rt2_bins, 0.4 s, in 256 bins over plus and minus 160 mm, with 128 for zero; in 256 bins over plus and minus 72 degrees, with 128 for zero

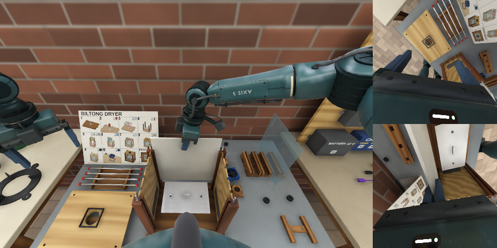R 468 7 314, 0 20 -98, -100 2 0, 4. L 390 389 372, 0 0 -100, 63 -77 0, 110. Base. Head 0 40. Camera 115 0 712, 77 0 -64, 0 -100 0

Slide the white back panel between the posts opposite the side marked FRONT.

0 127 128 88 128 128 128 255 128 128 128 128 128 128 0 128 128 128 128 128
